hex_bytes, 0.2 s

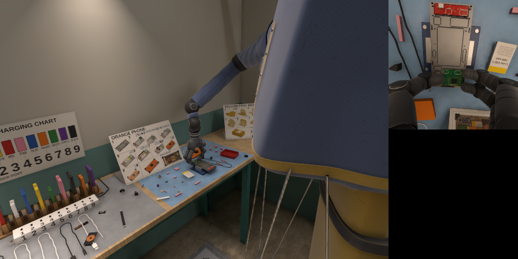R -20 642 1197, 0 100 0, -72 0 -69, 34, tips 0 -29 159, 15 27 160, -15 27 160. Base. Camera 676, -2 33 94, 100 5 0

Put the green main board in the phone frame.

7FB7FC803800800800DFA800800800800800800800800800800800800
